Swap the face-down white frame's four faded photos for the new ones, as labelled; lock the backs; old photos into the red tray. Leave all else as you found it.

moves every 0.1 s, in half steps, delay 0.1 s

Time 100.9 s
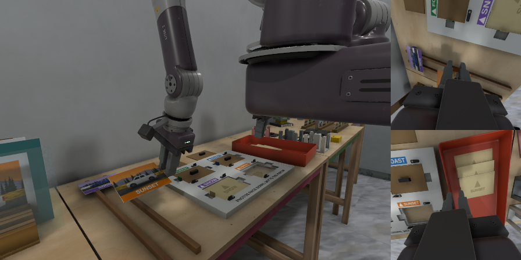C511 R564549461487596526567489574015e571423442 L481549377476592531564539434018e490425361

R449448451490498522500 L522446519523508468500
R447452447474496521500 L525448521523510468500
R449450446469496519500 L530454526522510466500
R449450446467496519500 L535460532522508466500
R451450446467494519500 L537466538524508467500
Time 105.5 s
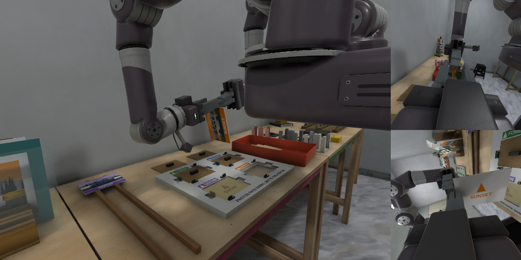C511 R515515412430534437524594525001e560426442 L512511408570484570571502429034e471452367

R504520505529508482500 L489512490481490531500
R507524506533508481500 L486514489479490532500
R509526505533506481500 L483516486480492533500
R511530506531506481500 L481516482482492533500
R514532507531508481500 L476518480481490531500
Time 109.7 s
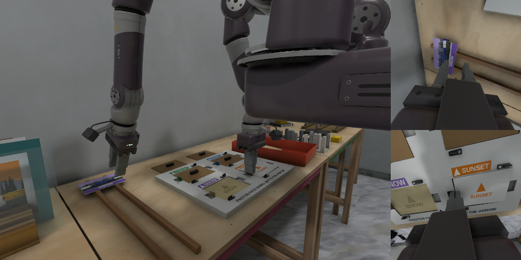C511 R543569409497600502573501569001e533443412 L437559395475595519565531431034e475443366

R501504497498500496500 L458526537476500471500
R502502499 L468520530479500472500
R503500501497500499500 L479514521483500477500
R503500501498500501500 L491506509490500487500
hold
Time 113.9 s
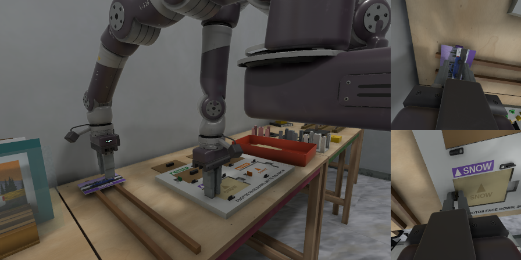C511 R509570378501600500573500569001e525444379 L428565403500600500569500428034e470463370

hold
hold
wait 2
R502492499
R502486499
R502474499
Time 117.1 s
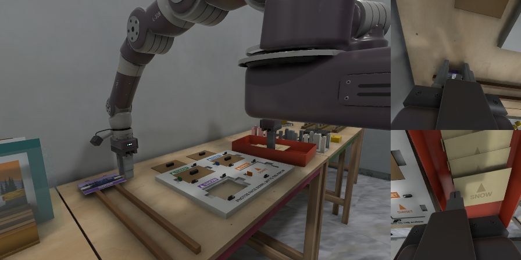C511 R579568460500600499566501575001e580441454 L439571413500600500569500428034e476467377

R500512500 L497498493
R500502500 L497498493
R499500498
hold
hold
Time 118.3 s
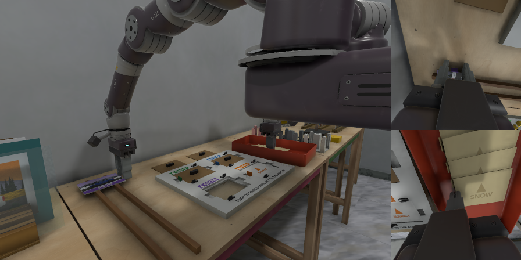C511 R578570460500600500566500575001e579442455 L438571412500600500569500428034e475467376

R499498498500500500514 L501498497500500500476
hold
hold
hold
L500494500
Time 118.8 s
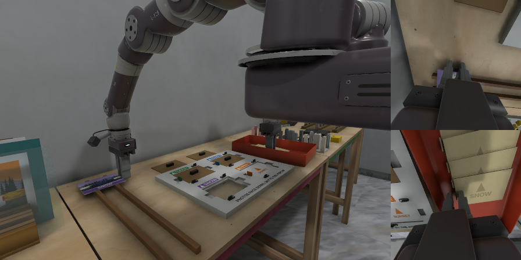C511 R578570460500600500566500575015e579442454 L438571412500600500569500428018e475467376

L502488499
L501478497
L501470497
L501472497
L501484497
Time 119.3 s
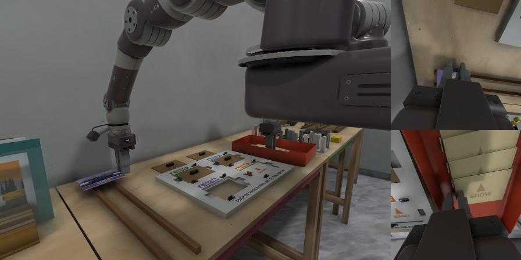C511 R578570460500600500566500575015e579442454 L438566412500600500569500428018e475462376

hold
hold
R500484500 L508494494509500509500
R496468502503500501500 L517486490517500518500
R489450505513500505500 L530472480524500524500
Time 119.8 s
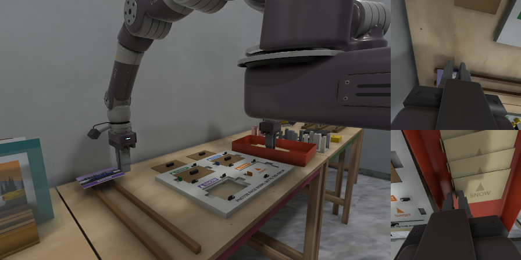C511 R578567460500600500566500575015e579439453 L439564411493600506569509428018e477454375

R480438505522500510500 L538466472526500528500
R469434499530500513500 L544462471528500527500
R458436491533500515500 L547462472527500525500
R452440482533500518500 L543462469528500527500
R449444475526498519500 L543462469528502522500
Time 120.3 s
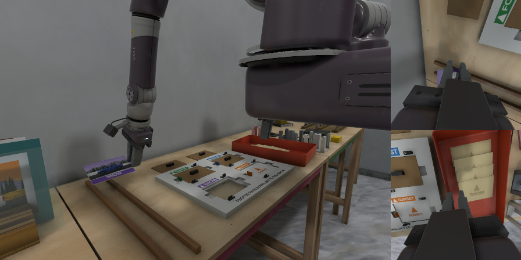C511 R569550459488596527567488573015e575425443 L451555403469590530562543435018e485437370

R448448464505498520500 L550462470525504502500
R447452456483498521500 L556464472522508481500
R447454452472496520500 L557464471520510471500
R447454452469494519500 L558466469518510467500
R448452454469496519500 L558466469518510467500
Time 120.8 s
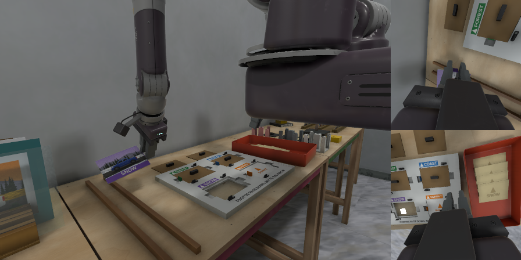C511 R554537449471594516566508575015e574413434 L466545396483585550565548440018e484427360

R450454453469496519500 L558464469520510467500
R451454450469496519500 L558462473520510467500
R451452450469494519500 L560462481518512467500
R452454454469494519500e503484488 L559464499519512469500
R456458456468496517500e503490488 L557464518519510469500
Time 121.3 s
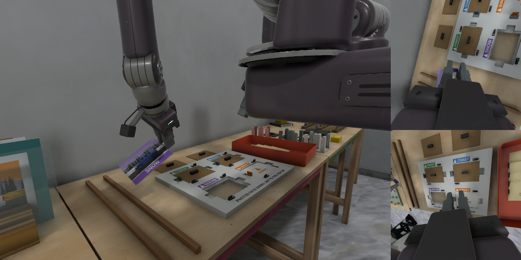C511 R540524436455589489559538571015e573404430 L482535390512576564572538442018e479422351

R459458459468496517500e502496495 L553464529519510469500
R461458463469496519500 L551466534521512468500
R463464467472496520500 L548468533521512468500
R465472468471496518500 L544468533519510469500
R468480469469496519500 L541470527519510469500
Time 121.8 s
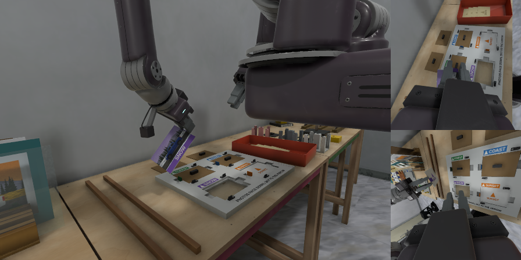C511 R529514426443575465549565559015e572404430 L496525399538556574576527441018e477424354

R471486469470496520500 L538472526519510469500
R474494472472496520500 L536472525519510469500
R475498474471496518500 L532474523522510470500
R478498477471496518500 L531476519522510470500
R482498480471498518500 L527476516519510469500
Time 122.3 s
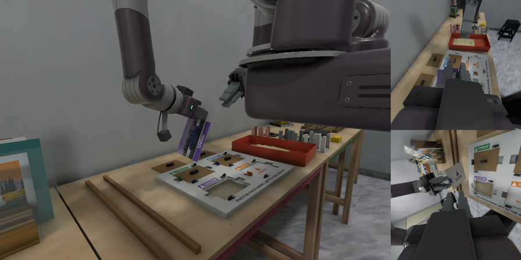C511 R522512419435552445534585540015e567415438 L506518405557529577576516437018e474433359

R488498483471498518500 L525478515519510469500
R491496484472496520500 L523478512519510469500
R492494488476496515500 L520480511519510469500
R497496493481498511500 L517482508520508471500
R498496496490500507500 L513484505520508471500
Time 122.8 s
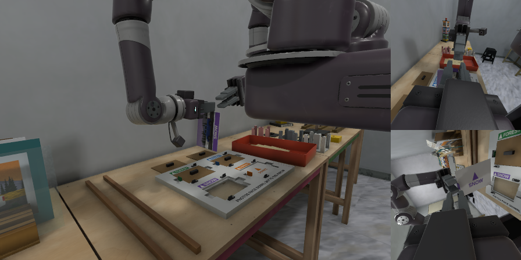C511 R519512415431528434520596519015e564427446 L512512409568497573573506432018e473445365

R498498496 L510484502519510469500
R493502490 L509486500516508473500
R488504483 L506492499511506482500
R485504481 L504496498507502490500
R485504483 L501498497503500497500
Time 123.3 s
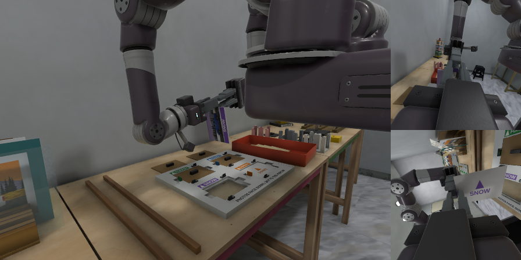C511 R516513413430526433519597518015e561429445 L513510409570475567569500427018e473456369

R491504489
hold
R502498499
hold
hold
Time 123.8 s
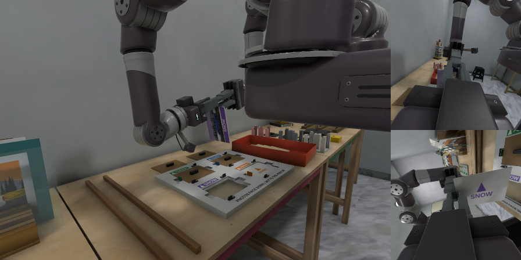C511 R515513412430526433519597518015e560429444 L513510409570474567569500428018e473456369

hold
hold
R502500499
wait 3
R501498497500500500485
hold
hold
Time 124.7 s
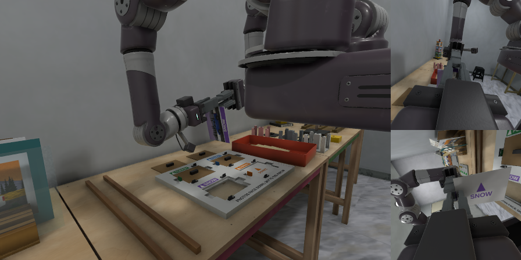C511 R515513412430526433519597518002e560430444 L513510409570474567569500428018e473456369

hold
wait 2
L502498499501500502530
hold
hold
L501498497500500500500
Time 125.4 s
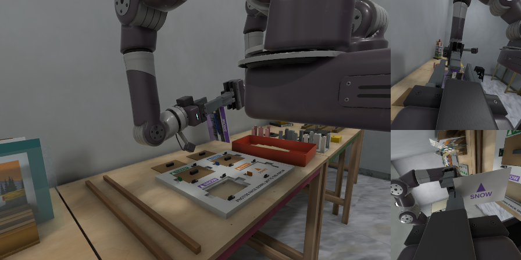C511 R515513412430526433519597518001e560429444 L513510409570474567569500428048e473456369

L498500496
L496500495
R502502499504502498500 L495502494497498503500
R503506501511504495500 L497504495492494510500
R503512503520506491500 L497506495486490517500
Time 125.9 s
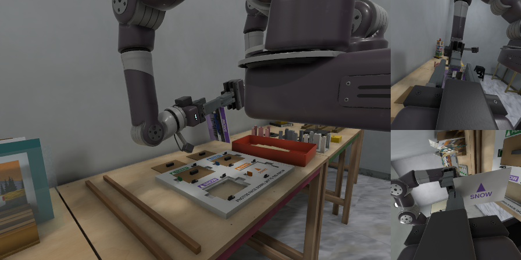C511 R515514412430529435521596521001e560428444 L512510409569479569570500429048e472454367

R503516503529508487500 L493508494481488522500
R503522503532508483500 L490510493478486523500
R503526503532508483500 L489512490477486526500
R503528501532508483500 L485512487477486526500
R502530499532510483500 L483514486477486526500
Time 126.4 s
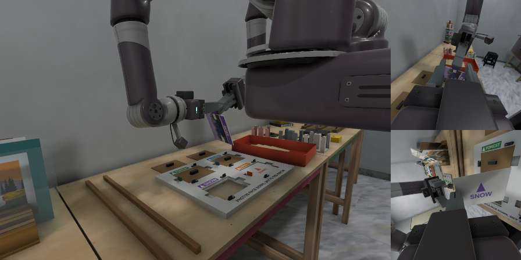C511 R515521413431555453536582544001e559420436 L509514407561508579579504439048e472441361

R499532494533510485500 L480516485477486526500e503450479
R496534486533510485500 L476518482477486526500e507452481
R493536479534510482500 L472520482477486526500e509456481
R490536474534510482500 L470522478477486526500
R488536470533510485500 L469522477477486526500
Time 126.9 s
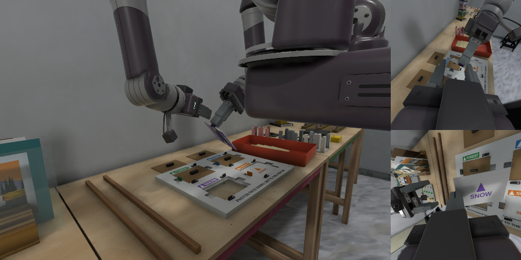C511 R513530409438576478551560561001e549417421 L502519402544538581585511448048e474428355

R488540468533510485500 L466524474477486526500
R486542469532510483500 L463524473477486526500
R485542467532510483500 L461526472477486526500
R489542461524506480500 L459528468477486526500
R494542454508502474500 L456528465477484526500
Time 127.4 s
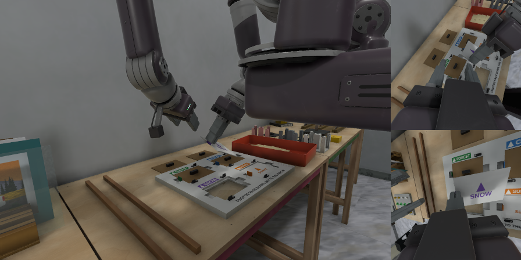C511 R509542399451587505564532570001e536422396 L491527394521563575587522457048e478421351

R496540449494500468500 L453530464477484526500
R500540447491500462500 L450532463475486527500
R503540450493500461500 L449532462475486527500
R506540451496500462500 L449530460477484526500
R506544455499500463500 L448530458477484526500
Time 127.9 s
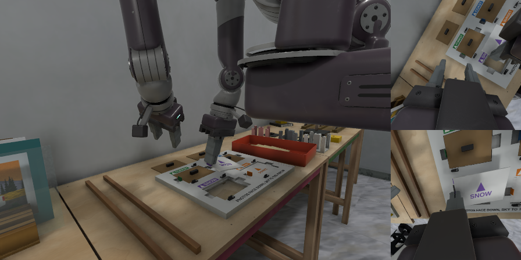C511 R508554385482598500572513569001e531428385 L477535384495579561586534463048e480420349

R507548462500500467500 L446528459475486527500
R505544473501500478500 L446528463475486527500
R502534481500500491500 L446528470478484528500
R503520488499500498500 L460522479481488522500
R505508496 L481510491490494511500
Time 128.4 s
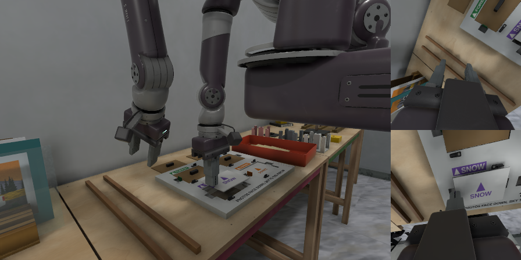C511 R509564378500600500573500568001e526439379 L463543375470586542582545466048e481424351

hold
hold
hold
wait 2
L502498504501500502500
R503498501
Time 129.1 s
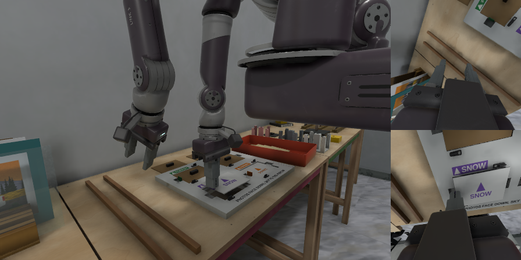C511 R509565378500600500573500569001e526439379 L462544375468586540582546466048e481425352

hold
hold
hold
R503506501503500503500 L478510506490494511500
R504516498505500506500 L454524510480488518500
R503518497 L450532516477492502500
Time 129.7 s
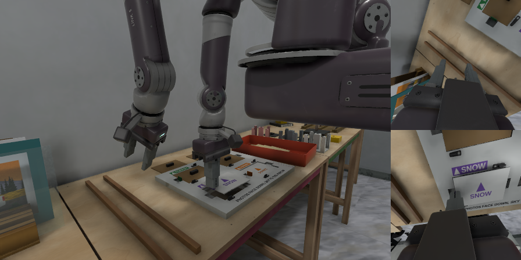C511 R509566378499600502573500569001e526441378 L458545376462586535580549466048e482427356

R503514497 L455532521476496482500
R502510495 L457532522476498471500
R501506493 L459532521477500469500
R502504495497500499500 L461530520477500469500
R502502499497500497500 L462526518477500469500
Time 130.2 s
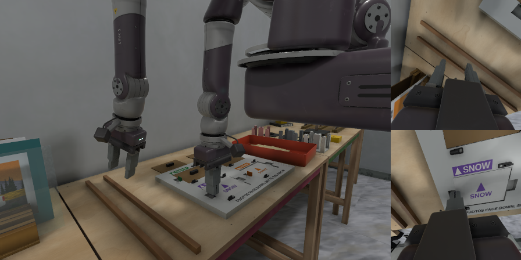C511 R509569377497600502573500569001e526443377 L446555381480597515588525459048e475434361

R503502501 L471520513480500472500
L482514508483500477500
L495506504490500487500
R504500500 L503500501496500495500
hold
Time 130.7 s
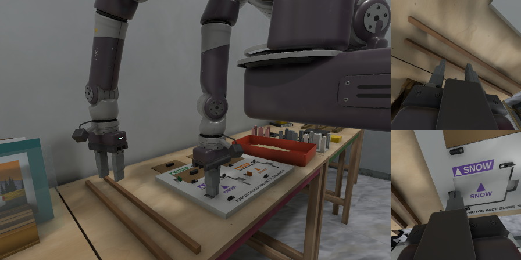C511 R509570377499600501573500569001e525443377 L440560384500600500591500458048e471443363

hold
hold
hold
hold
L504496498
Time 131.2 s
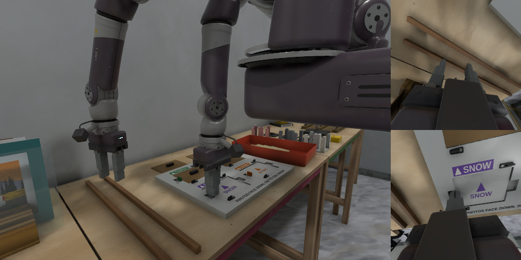C511 R509570377499600501573500569001e525443377 L440560384500600500591500458048e471443363

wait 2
L502498499
hold
R503500501500500500540 L502498499500494500500
R503500501500500500540 L503498501500484500500
R502494499500500500537 L503498501500476500500
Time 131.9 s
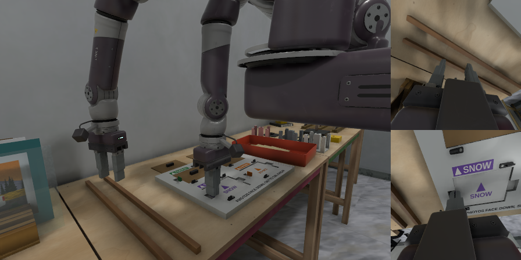C511 R509570377499600501573500569027e524444378 L440560384500600500592500461048e471443363

R502480499499500498500 L502498499500474500500
R500476504 L502498499500474500500
R498478514 L503496501501472502500
R494484536 L503498501501472502500
R494486564 L504498498500474500500
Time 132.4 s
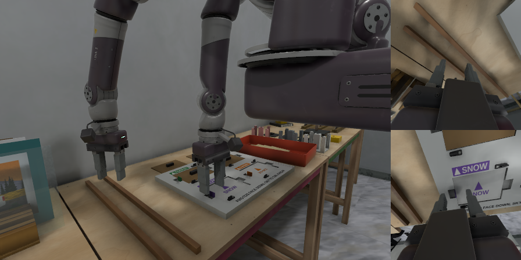C511 R509565379500600500573500569048e525439381 L440559384500600500599500485048e471443363

R495490590 L502498499500474500500
R499496604 L503498501500474500500
R501500612500500500500 L509498509500474500500
R503502611 L516500521498474501500
R502500614 L528504542498474501500
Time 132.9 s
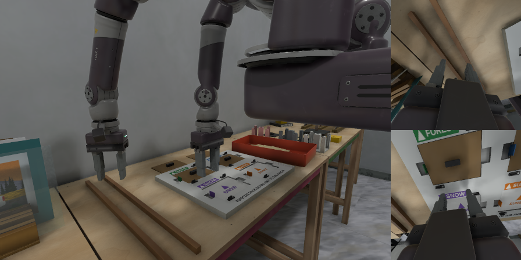C511 R508564406500600499573501569048e527439403 L441560385500600500600500509048e472443365

R502500614 L542508567500474500500
R502502614 L552510584500474500500
R502502614 L556510589500474500500
R502500614 L555510587500474500500
R501500612 L553510586503474501500
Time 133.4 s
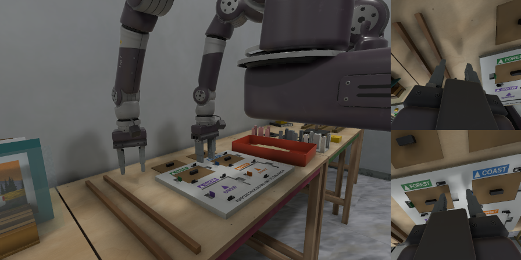C511 R508565436500600499573501569048e533443424 L453563405500600499594500534048e481448378

R501502612 L555510587503474501500
R501502612 L553510588502474499500
R498504600 L553510588500474500500
R492510583 L553512588500474500500
R491512557 L548510575503474501500
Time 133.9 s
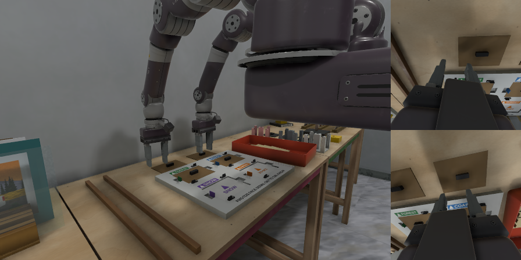C511 R508566465500600499573500569048e540454438 L467566429500600499583501556048e493459389

R491510528 L533506553503474501500
R493504508 L520502528502480499500
L507500510
R499498498500500500500
hold
